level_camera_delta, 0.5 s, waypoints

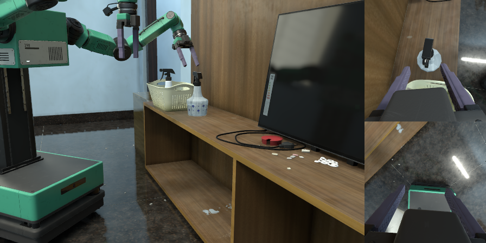R -191 10 1205, 0 100 0, -41 0 -91, 80. L 41 55 1582, 32 83 -46, -84 2 -55, 60. Camera 719, 0 21 98, 100 0 0

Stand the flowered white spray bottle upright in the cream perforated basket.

R500500500500500500500 L520500466502524503500
